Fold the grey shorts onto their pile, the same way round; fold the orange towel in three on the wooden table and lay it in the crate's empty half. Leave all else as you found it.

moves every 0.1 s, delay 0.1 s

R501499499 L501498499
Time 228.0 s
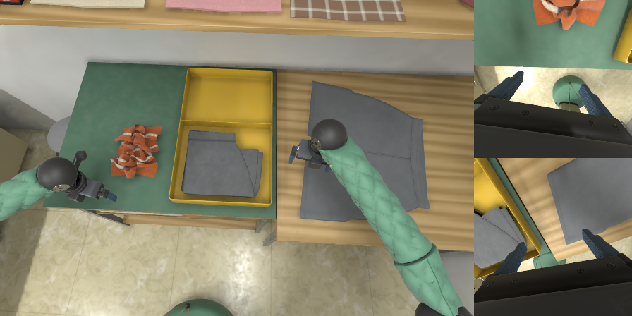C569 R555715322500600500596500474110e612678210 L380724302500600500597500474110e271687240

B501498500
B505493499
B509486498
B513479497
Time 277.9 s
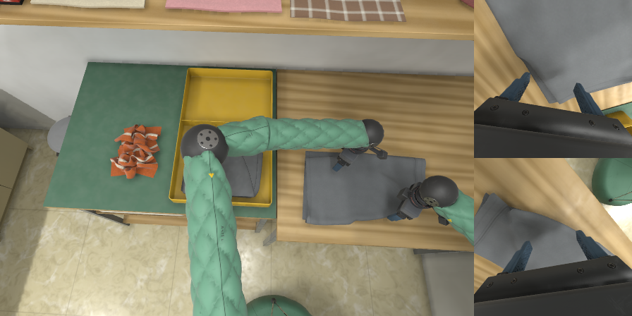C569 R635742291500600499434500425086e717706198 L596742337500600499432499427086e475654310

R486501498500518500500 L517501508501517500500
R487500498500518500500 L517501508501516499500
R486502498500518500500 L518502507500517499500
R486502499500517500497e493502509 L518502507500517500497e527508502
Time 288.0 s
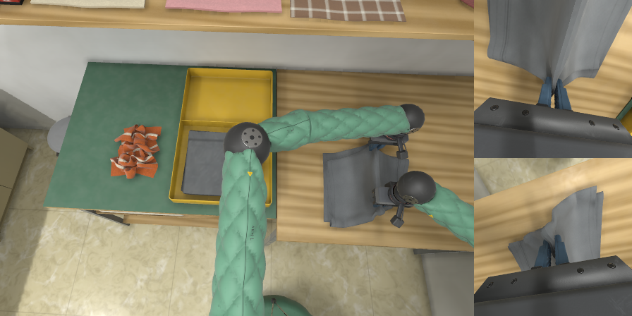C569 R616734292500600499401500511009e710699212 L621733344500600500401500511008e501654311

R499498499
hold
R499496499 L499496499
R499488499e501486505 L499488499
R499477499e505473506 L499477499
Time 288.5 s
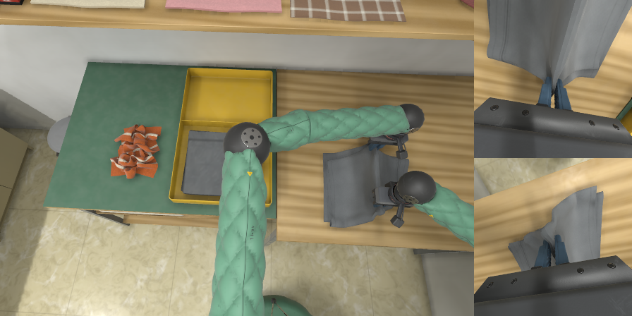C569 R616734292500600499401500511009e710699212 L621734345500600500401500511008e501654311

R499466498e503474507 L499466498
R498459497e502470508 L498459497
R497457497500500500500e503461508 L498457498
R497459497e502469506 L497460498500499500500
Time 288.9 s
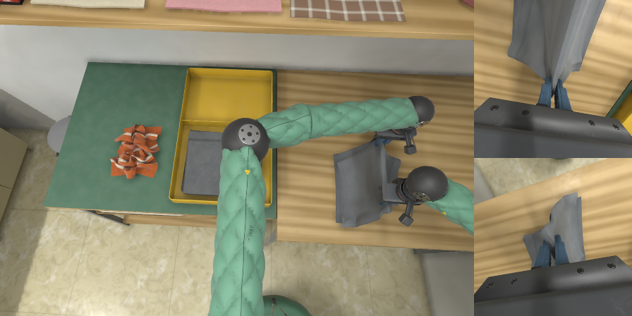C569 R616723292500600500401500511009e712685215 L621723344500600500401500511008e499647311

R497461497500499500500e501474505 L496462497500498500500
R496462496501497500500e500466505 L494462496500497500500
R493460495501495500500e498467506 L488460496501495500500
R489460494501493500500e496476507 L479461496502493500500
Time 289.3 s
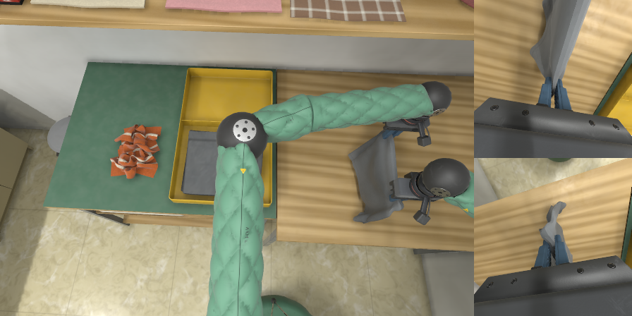C569 R614703291500600501400500509009e713669216 L620703343500600500400500509008e497639310

R486464495501492500500 L472464497502492499500
R484467496501491500500e493467508 L466467497501491499500e476487497
R484477499501491499500e492472508 L465477497501491500500e475491497
R485484501502491499500e491488510 L464484497502491500500e474497497
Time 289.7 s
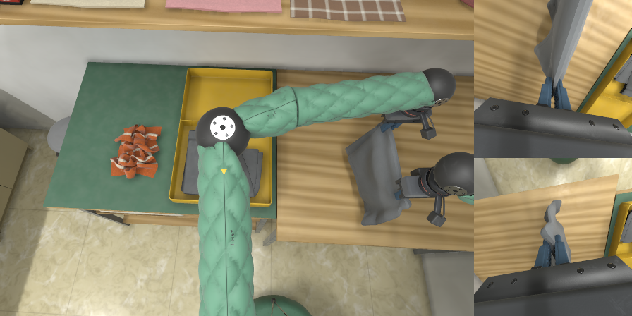C569 R609688289500600503400500497009e712656219 L609688342501600503400501497008e485631308

R484493502502490500500 L464493498502490500500e472501496
R483493504502489499500 L463494499502488499500e470500495
R481495504502489499500 L462494498502488499500e468501494
R479495504503489499500 L459495497502489499500e467503493
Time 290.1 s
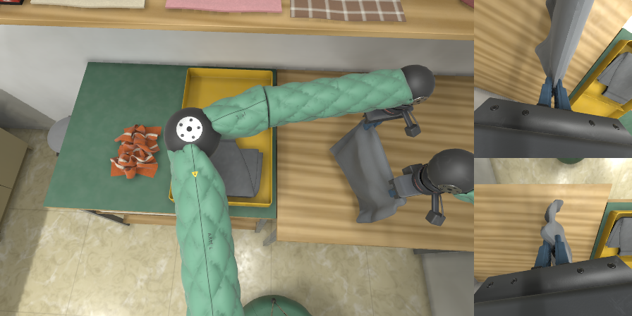C569 R602684291501600505402502482009e707651224 L593684341501600506402502481007e470628305

R479495505503489499500 L459496497502489499500e468504492
R478496505502489499500 L458496498502489499500e468504491
R478497506502489499500 L458496499502489499500
R477497506503488499500 L457497499502488499500
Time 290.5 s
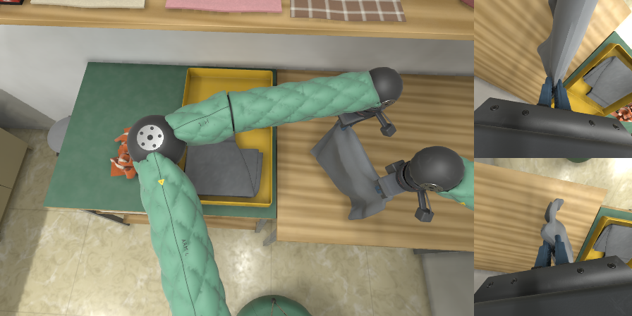C569 R593683293501600509406504465009e701650230 L574683341502600509406505465007e452628301

R477497506503488499500 L457497499502488500500
R476497506503489499500 L458497500503488500500e470505487
R477498507503489499500 L460497501503489499500e471504486
R477498508503489499500 L461497500503489498500e470507485
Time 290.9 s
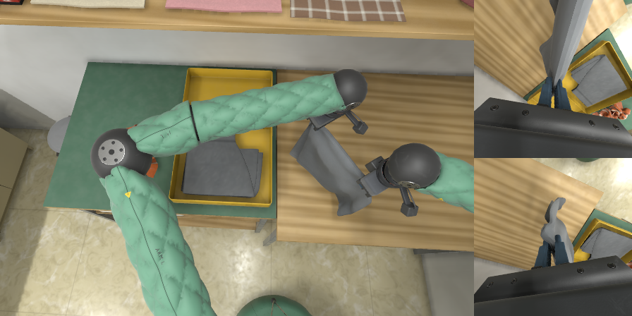C569 R582682297501599513414508449009e693649237 L555683342501599513414508449007e434630294

R475498509503490498500 L460498501503489498500e472509485
R475498511503490497500 L459498501503489498500e470510483
R474498514503489497500 L458498501503489498500e471510482
R474498515504489498500 L459498502503489498500e471511481
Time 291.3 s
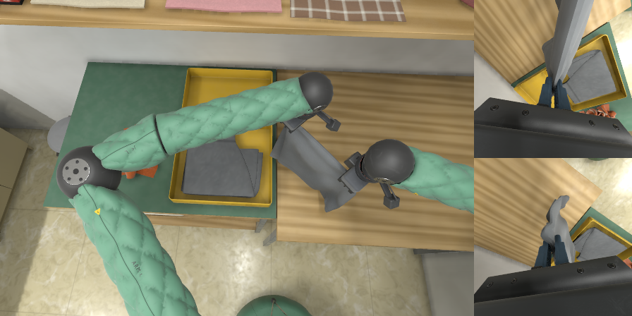C569 R571682302502599517424513436009e684647244 L537682343502598517424513436007e418633285

R474498516504489498500 L460498502503489498500e473512481
R474498518503490498500 L460498501504489498500e474512480
R473498519504490498500 L460498502504489498500e475513480
R472498520504489498500 L460497503503489498500e477511480
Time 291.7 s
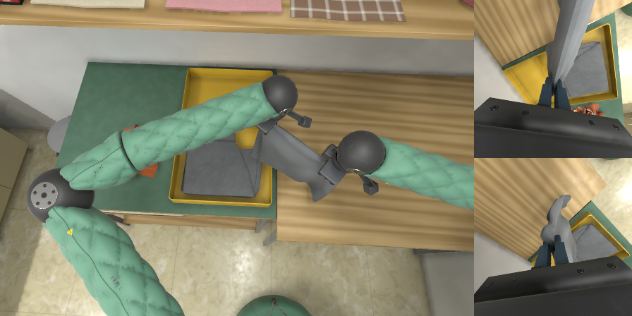C569 R558682311503598522436518425009e672646251 L518682344503597523436519425007e404637275

R473498521504489497500 L461497503503489498500e480510481
R473498522504490497500 L462498504503489498500e480513481
R473497522504490498500 L462498505504489498500e482511481
R473498522504489498500 L464498506504490498500
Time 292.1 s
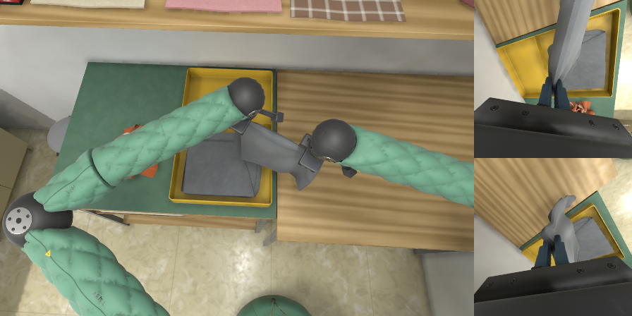C569 R546682321503596527450525417008e660644257 L500682347503596527451525417007e393643264

R473498523504490497500 L465497507504490497500
R473497523505491497500 L465498508504491497500
R473498524506492497500 L466498510505491497500
R473498526506492496500 L467498510506491496500
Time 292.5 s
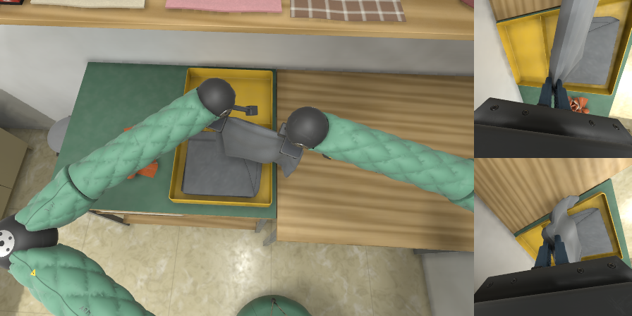C569 R533682332502595532465531412008e647642261 L484682351503594533464532412007e384647255

R473498527506492496500 L467498511506491496500
R473498528506492496500 L468498512506492496500
R473498530506491496500 L469498513506491496500
R473498531506491497500 L470498513506491496500
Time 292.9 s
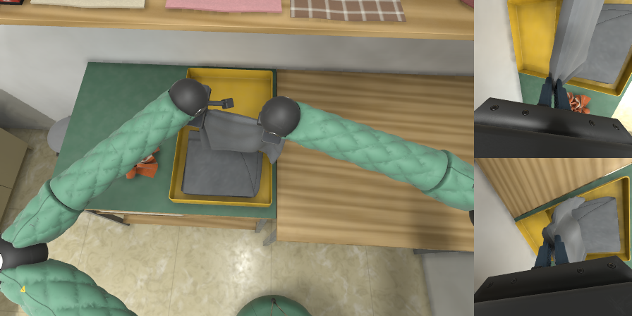C569 R520683344504592540478540411008e632640264 L469683356504591541478541411007e378652246

R476498529506493497500 L473498513505492497500
R480498524506494497500 L478498511504494498500
R485497519504495498500 L484497508504495498500
R490497514503496499500 L489497505503496498500
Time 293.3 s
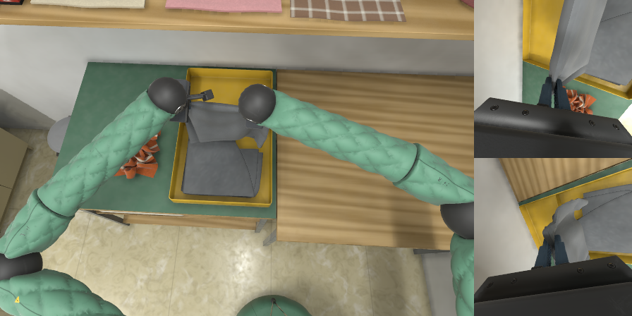C569 R509683357503588547491547412008e617639266 L457683363503588548491548413007e375655241

R496497506 L495497502
L499497500501499500500
R502498499
hold
